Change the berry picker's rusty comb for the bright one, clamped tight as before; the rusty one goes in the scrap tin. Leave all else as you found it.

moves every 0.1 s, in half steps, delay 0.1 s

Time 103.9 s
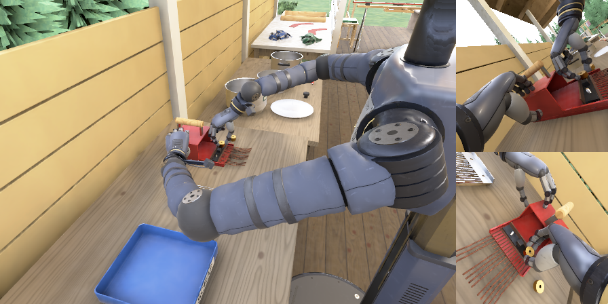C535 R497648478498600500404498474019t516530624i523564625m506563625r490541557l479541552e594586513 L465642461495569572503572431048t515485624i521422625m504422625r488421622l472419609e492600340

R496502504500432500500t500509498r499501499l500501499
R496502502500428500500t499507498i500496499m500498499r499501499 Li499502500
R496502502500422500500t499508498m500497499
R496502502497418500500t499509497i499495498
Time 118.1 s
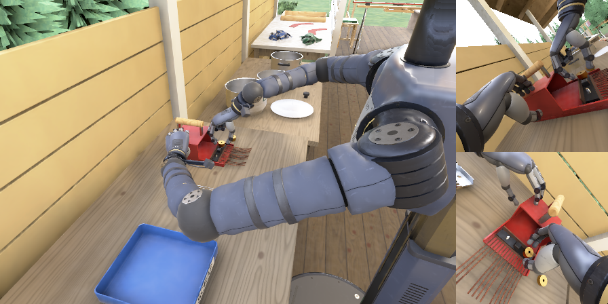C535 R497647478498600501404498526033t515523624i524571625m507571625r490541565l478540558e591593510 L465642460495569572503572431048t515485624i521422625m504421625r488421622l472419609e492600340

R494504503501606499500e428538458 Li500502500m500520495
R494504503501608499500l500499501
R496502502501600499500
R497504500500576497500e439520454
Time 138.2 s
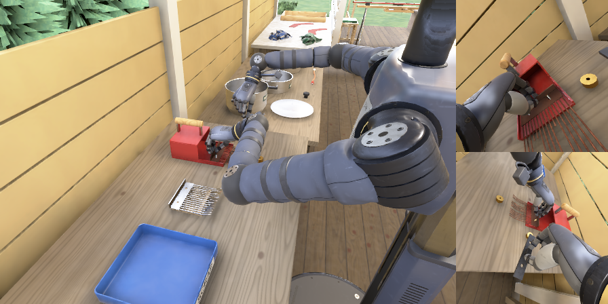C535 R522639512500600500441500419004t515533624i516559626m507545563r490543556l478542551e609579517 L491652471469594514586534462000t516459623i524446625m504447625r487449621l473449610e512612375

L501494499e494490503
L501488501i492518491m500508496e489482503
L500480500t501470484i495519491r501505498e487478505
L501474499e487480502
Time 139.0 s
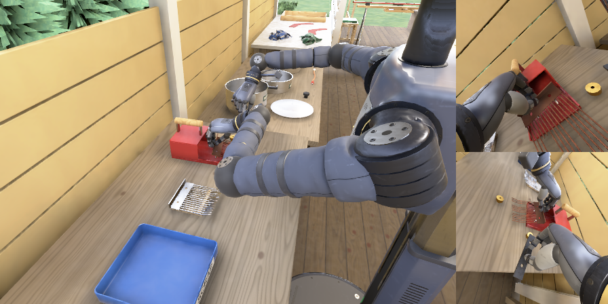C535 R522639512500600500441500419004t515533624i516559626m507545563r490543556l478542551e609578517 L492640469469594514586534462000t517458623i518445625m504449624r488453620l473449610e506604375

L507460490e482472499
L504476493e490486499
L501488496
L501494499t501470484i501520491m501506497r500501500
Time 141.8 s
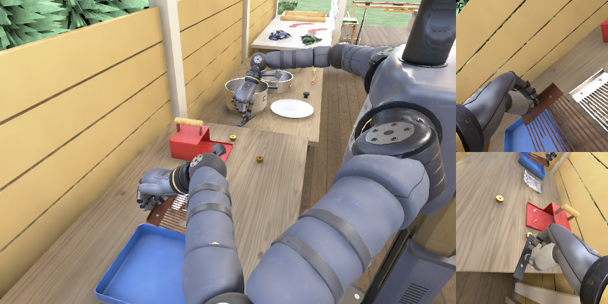C535 R522639512500600500441500419004t515533624i516559626m507545563r490543556l478542551e609578517 L458626371473596512587529460000t517458623i522446625m505448624r488452621l473449610e508579276

L460500411500500497500
L464500418t497470484m500505498r501504498
L473498437499500499500
L484498458
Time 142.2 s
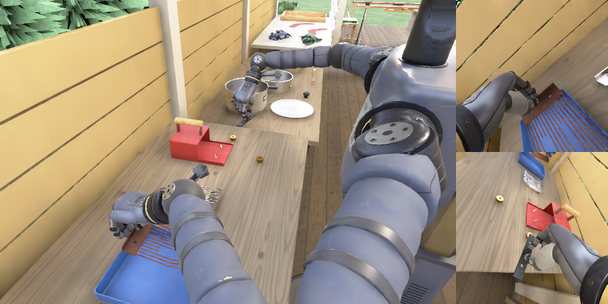C535 R522638512500600500441500419004t515533624i516559626m507545563r490543556l478542551e609578517 L450626354475596512587528459000t517458623i522446625m505448625r488451621l473449610e519572266

L491498478
L495500490
hold
hold
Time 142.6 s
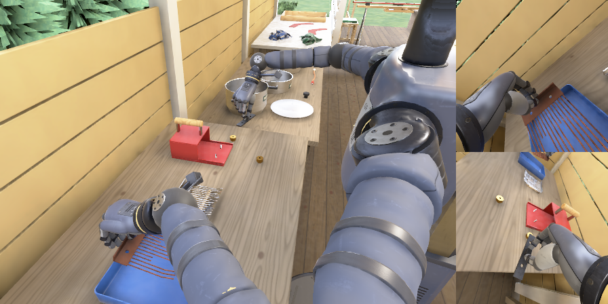C535 R522639512500600500441500419004t515533624i516559626m507545563r490543556l478542551e609578517 L449626351475596512587528459000t517458623i522446625m505448625r488451621l473449610e520571265

hold
L501510501
L501522501500504500500
L500536500500506500500
L500546500500506500500
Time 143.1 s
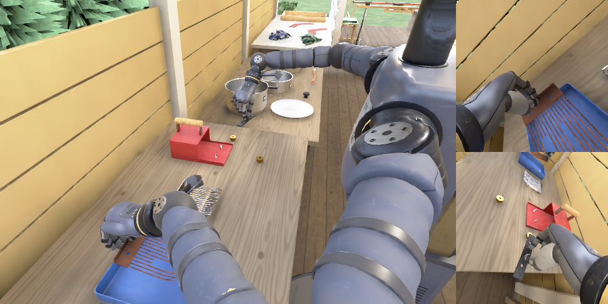C535 R522639512500600500441500419004t515533624i516559626m507545563r490543556l478542551e609578517 L449630351475596512586528458000t517458623i522446625m505448625r488451621l473449610e520572265

L500550500500504500500t496470484i497520491
L500550500500504500500
L501548499
L501544499
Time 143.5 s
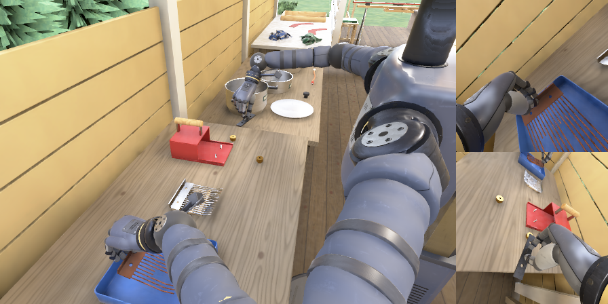C535 R522639512500600500441500419004t515533624i516559626m507545563r490543556l478542551e609578517 L449641351476596513585528455000t517459624i522446626m505448625r488451621l473449610e518575267

L500538500
L501532501e492510509
L500526500e493502505
L500520500
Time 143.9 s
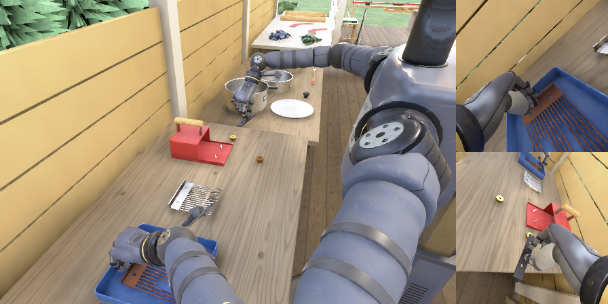C535 R522638512500600500441500419004t515533624i516559626m507545563r490543556l478542551e609578517 L449649351476596513585528455000t517459623i522446626m505448625r488451621l473449610e517577269

L500516500
L501510499
L500504500
hold
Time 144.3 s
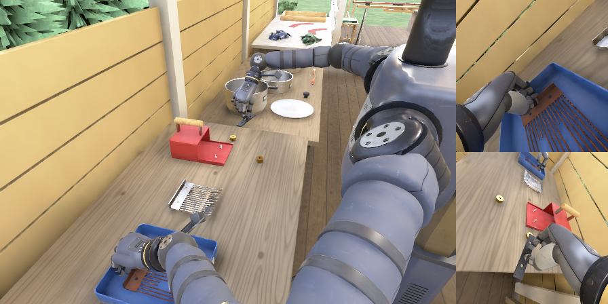C535 R522639512500600500441500419004t515533624i516559626m507545563r490543556l478542551e609578517 L449652351476596513585528455000t517458623i522445626m505448625r488451622l473449610e516579269

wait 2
Lt497485494i499511496m500503499r500503499
L501500499t500501500i500501500m500501500r500501500
Lt500501500i500499500m500499500r500498500l500498500
Lt500502500i500497500m500497500r500497500l500497500
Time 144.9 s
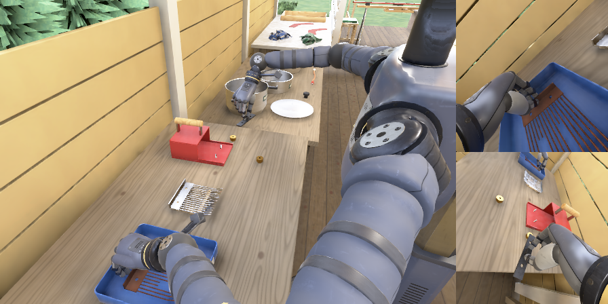C535 R522639512500600500441500419004t515533624i516559626m507545563r490543556l478542551e609578517 L449653351476596513585528455000t517461624i522444626m505447625r488450622l473449610e516579269

Lt499503500i500496500m500496500r500495500l500495500
Lt499507500i500493499m500492500r500488500l500490500
L500500500t498507500i499494499m500493500r500491499l500491500
Li499497499r500492500
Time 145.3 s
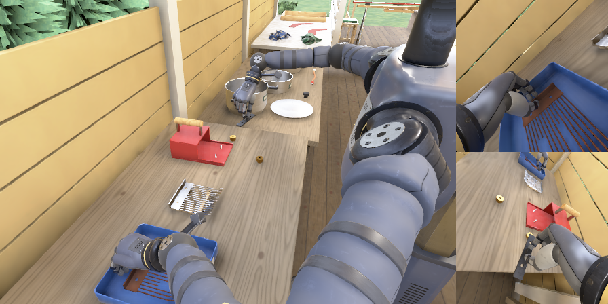C535 R522639512500600500441500419004t515533624i516559626m507545563r490543556l478542551e609578517 L449653351476596513585528455012t516466624i522438625m505440625r488440622l473440610e516579269

Lm499498500l500495500
Lt499503501
L500498500
L500492500t499503501
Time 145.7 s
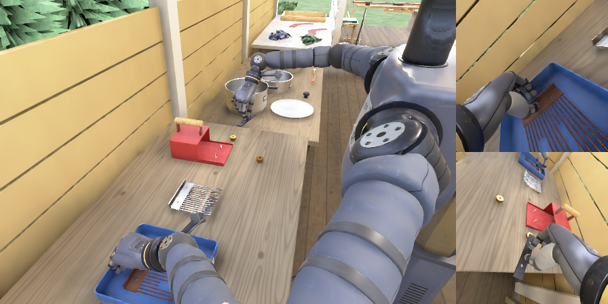C535 R522639512500600500441500419004t515533624i516559626m507545563r490543556l478542551e609578517 L449652351476596513585528455016t515468624i521437625m504438625r487437622l473435610e516579269

L500478500
L500462500t500501500
L501448501t500499500
L502438504
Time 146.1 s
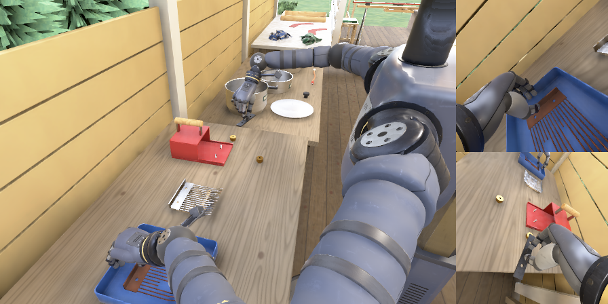C535 R522639512500600500441500419004t515533624i516559626m507545563r490543556l478542551e609578517 L449645351475596513585528455018t515470625i521437625m504438625r487437622l473435610e518575268

L505440518
L512452541500498497500
L517470564498498496500
L522484583497498497500
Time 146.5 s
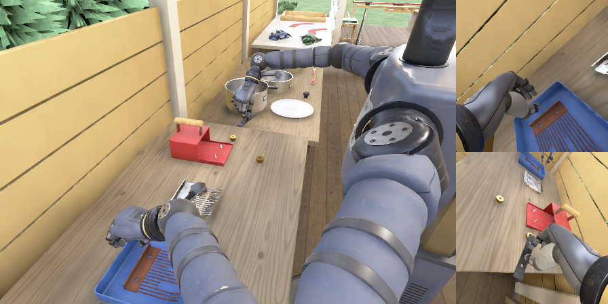C535 R522638512500600500441500419004t515533624i516559626m507545563r490543556l478542551e609578517 L451634359477597512586526455017t515469625i521437625m504438625r487437622l473435610e515575270

L523492592497498497500
L525494597498496496500e440530570
Rt500512497 L527496598497496494500
L527496598497498494500
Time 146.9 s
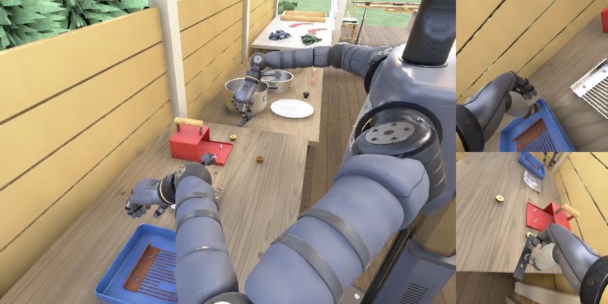C535 R522638512500600500441500419004t515533624i516559626m507545563r490543556l478542551e609578517 L457633380480597510587522457017t515469625i521437625m504438625r487437622l473435610e502583285

L528498599498498496500
L527498598498496496500
L525500591e466522596
L523508578498498496500e475516583
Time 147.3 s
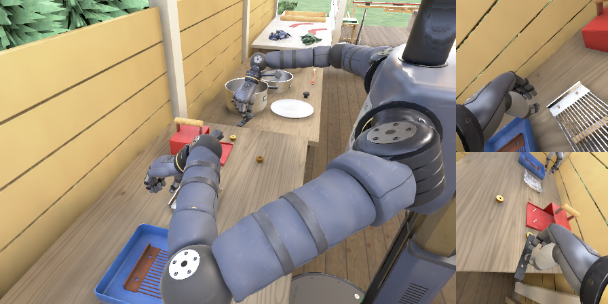C535 R522639512500600500441500419004t514533625i516559626m507545563r490543556l478542551e609578517 L462633402483598508589519459017t515469625i521437625m504438625r487437622l473435610e492589306

L516522556e487518561
L510532534e497520538
L505534515500500500500
L503530506
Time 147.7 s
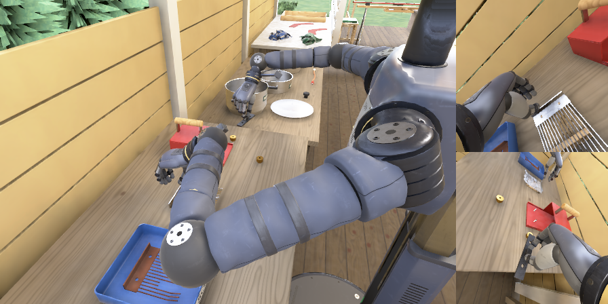C535 R522639512500600500441500419004t514533625i516559626m507545563r490543556l478542551e609578517 L465639411484599507590517459017t515469625i521437625m504438625r487437622l473435610e491593315

L501520501
Rt502513496 L500508500
hold
hold
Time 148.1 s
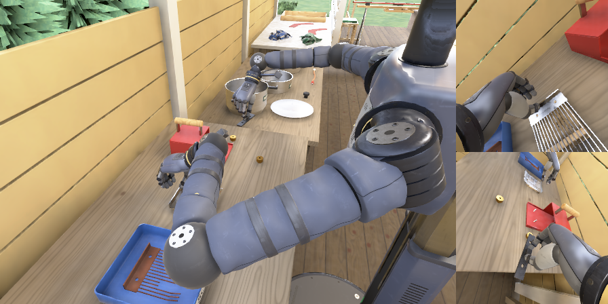C535 R522639512500600500441500419004t515533624i516559626m507545563r490543556l478542551e609578517 L465641411484598507590517459017t515469625i521437625m504438625r487437622l473435610e491595316

L500506500
L499512501
L499516501
L500516503
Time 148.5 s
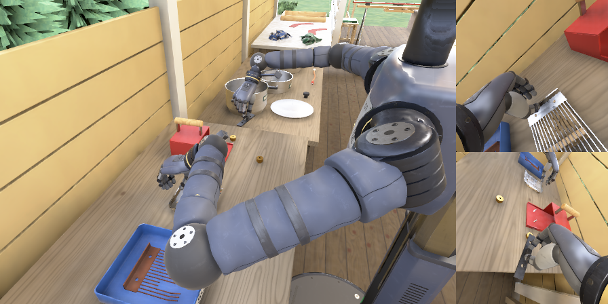C535 R522639512500600500441500419004t515533624i516559626m507545563r490543556l478542551e609578517 L465644411484599507590517459017t515469625i521437625m504438625r487437622l473435610e492596316

L500518503
L500518500
L500518500
L500516500
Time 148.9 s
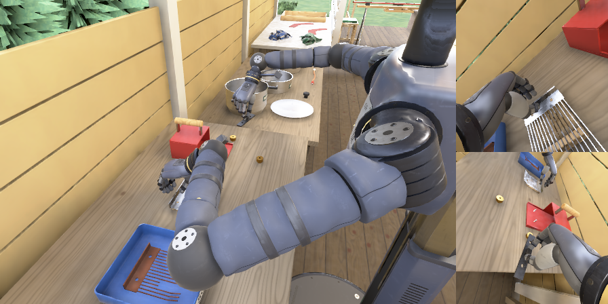C535 R522639512500600500441500419004t515533624i516559626m507545563r490543556l478542551e609578517 L465648411484599507590517459017t515469625i521437625m504438625r487437622l473435610e492598316

L500512500
L500508500
hold
hold
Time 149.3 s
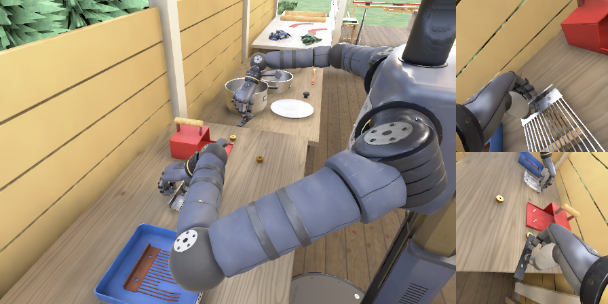C535 R522639512500600500441500419004t515533624i516559626m507545563r490543556l478542551e609578517 L465650412484598507589517459016t515469625i521437625m504438625r487437622l473435610e493599317

hold
Lt500494500i500504500m500505500r500506500l500506500
hold
Lt500494500i500504500m500505500r500506500l500506500
Lt500494500i500504500m500505500r500506500l500506500
Lt500495500i500504500m500505500r500506500l500506500
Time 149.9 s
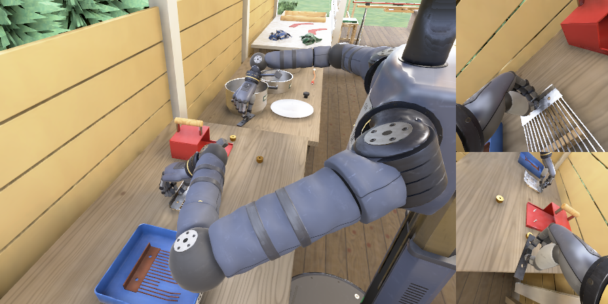C535 R522639512500600500441500419004t515533624i516559626m507545563r490543556l478542551e609578517 L465650412484598507590517459004t515462625i521442625m504444625r487444622l472442610e493599317

L501500499t500495500i500504500m500505500l500505499
L501498499t500498499m500502499
L500494500t501485495i499506498m501503498r500502499l500502500
L500486500t503473487i499512494m501506496
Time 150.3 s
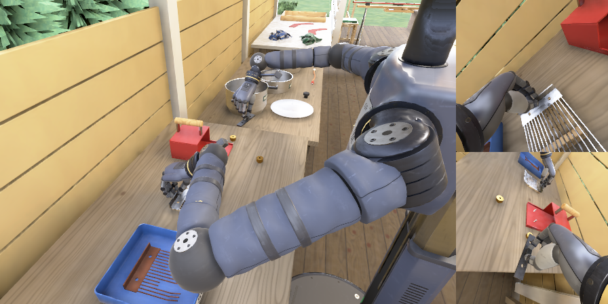C535 R522639512500600500441500419004t515533624i516559626m507545563r490543556l478542551e609579517 L465649411484599507590517459000t515460625i521444626m504447625r487448622l472447609e493598317

L500474500t505464481i499517492m501509495e493484502
L500462500t504466482m500510495r501505498e492478500
L500450500t504468483i499518492e492476500
L503446503e490478505
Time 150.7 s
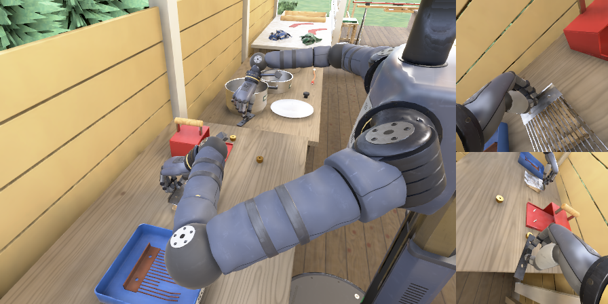C535 R522639512500600500441500419004t515533624i516559626m507545563r490543556l478542551e609578517 L465642411484598507590517459000t516457624i523444625m503447625r488450621l472448609e491594316

L506446508t503467482e489478509
L511456524
L523470546500498500500
L532484565
